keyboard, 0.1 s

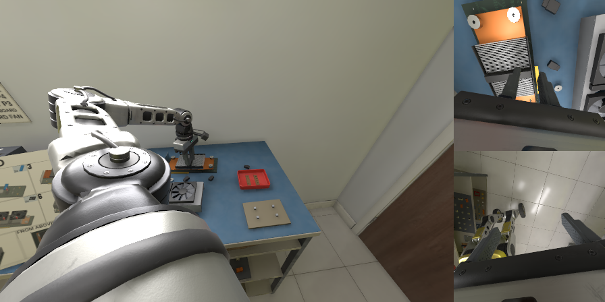R 394 217 -258, 0 100 0, 54 0 -84, 110. L -170 437 541, 0 100 0, -36 0 -93, 32. Base. Head 57 36. Camera 1360, 0 58 81, 100 0 0

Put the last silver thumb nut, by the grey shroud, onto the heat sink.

L> a14 f1 s12 q11
